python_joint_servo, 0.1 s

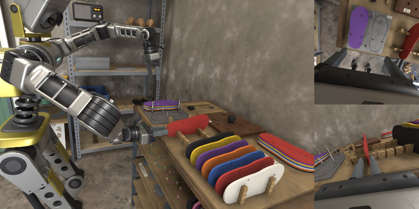R joints 71 44 -123 107 -41 -77 -51, 529 -190 51, 100 6 -2, 6 -100 -1, 20. L joints 116 15 -109 72 -72 81 -123, 550 69 241, 21 1 -98, 7 -100 0, 110. Torso joints 429. Base. Camera 249 -863 439, 31 88 -35, 95 -31 7
right.servo_j([1.234, 0.770, -2.139, 1.862, -0.718, -1.343, -0.896])
right.gripper.move(0.020)
left.servo_j([2.032, 0.262, -1.906, 1.250, -1.258, 1.414, -2.154])
left.gripper.move(0.110)
torso.move(0.429)
base.move(0.000, 0.000, 0.000)

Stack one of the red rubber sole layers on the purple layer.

right.servo_j([1.250, 0.734, -2.125, 1.770, -0.692, -1.282, -0.874])
left.servo_j([2.032, 0.262, -1.907, 1.251, -1.259, 1.413, -2.153])
